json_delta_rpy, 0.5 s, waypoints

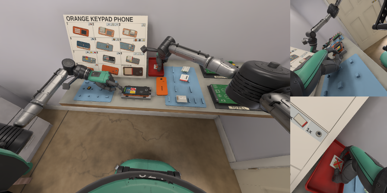R 693 -27 -1, 0 0 -100, 100 2 0, 23, tips 17 20 107, 17 72 108, 6 45 63, -10 43 56, -22 41 51. L 484 215 -6, 1 -42 -91, 1 91 -42, 0, tips 33 -78 94, 29 -110 118, 6 -40 64, -10 -38 59, -22 -37 55. Base. Head 5 46. Camera 134 9 430, 59 6 -80, 8 -100 -1

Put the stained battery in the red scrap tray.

{"right": {"position": {"x": -0.1, "y": -2.1, "z": -0.6}, "rotation": {"roll": 0.1, "pitch": 0.1, "yaw": 0.0}, "grip": 0.09, "thumb": {"thumb_x": 0.3, "thumb_y": 10.8, "thumb_z": -3.5}, "index": {"index_x": 0.6, "index_y": -9.9, "index_z": -3.0}, "middle": {"middle_x": 0.0, "middle_y": 0.1, "middle_z": 0.8}, "ring": {"ring_x": -0.1, "ring_y": 0.2, "ring_z": -0.4}, "little": {"little_x": 0.3, "little_y": 0.0, "little_z": 0.1}}, "left": {"position": {"x": 1.0, "y": -9.8, "z": -0.9}, "rotation": {"roll": 0.7, "pitch": 0.0, "yaw": 0.3}, "thumb": {"thumb_x": 0.2, "thumb_y": -0.6, "thumb_z": 0.3}, "index": {"index_x": 0.1, "index_y": -14.2, "index_z": -5.1}, "middle": {"middle_x": -0.2, "middle_y": -0.3, "middle_z": 0.3}, "ring": {"ring_x": -0.2, "ring_y": -0.2, "ring_z": 0.1}, "little": {"little_x": 0.6, "little_y": -0.2, "little_z": 0.1}}, "base": {"forward": 0.0, "left": 0.1, "turn_left": 0.0}}
